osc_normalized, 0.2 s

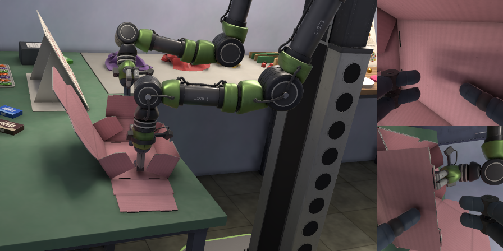R 472 -131 151, 13 94 -33, 4 32 95, 45, tips 0 -32 130, 12 30 130, -12 30 130. L 490 7 23, -8 -60 -79, 12 79 -61, 45, tips 0 31 129, 12 -31 130, -12 -30 131. Base. Camera 897 1184 650, -40 -83 -38, -92 38 13

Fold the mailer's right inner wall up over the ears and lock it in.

[0.007, 0.124, -0.003, 0.007, 0.006, 0.011, 0.30, 0.000, 0.000, 0.000, 0.000, 0.000, 0.000, 0.000, 0.000, 0.000, 0.000, 0.000, 0.000, 0.000, 0.000, 0.000, 0.04, 0.000, 0.000, 0.000, 0.000, 0.000, 0.000, 0.000, 0.000, 0.000, 0.000, 0.000, 0.000]
